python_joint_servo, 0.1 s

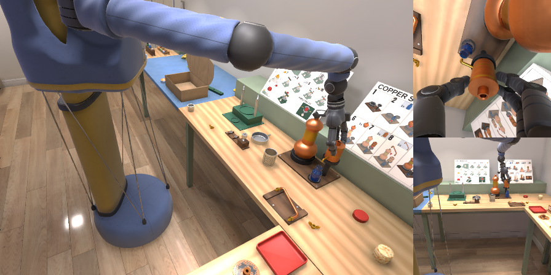R joints 86 27 -99 61 -73 -17 73, 1041 -315 174, 27 -21 -94, 63 77 0, 49, tips 0 -35 176, 15 37 178, -15 36 178. Torso joints 836. Base. Camera 488 -1093 765, 1 81 -59, 100 2 4
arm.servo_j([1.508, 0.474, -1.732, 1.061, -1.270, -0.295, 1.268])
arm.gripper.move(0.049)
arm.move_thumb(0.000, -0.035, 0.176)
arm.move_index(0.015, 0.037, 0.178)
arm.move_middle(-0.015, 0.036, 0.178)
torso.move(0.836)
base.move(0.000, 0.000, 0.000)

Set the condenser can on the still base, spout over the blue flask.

arm.servo_j([1.503, 0.472, -1.733, 1.057, -1.265, -0.296, 1.265])
arm.gripper.move(0.034)
arm.move_thumb(0.000, -0.016, 0.171)
arm.move_index(0.015, 0.021, 0.174)
arm.move_middle(-0.015, 0.021, 0.175)
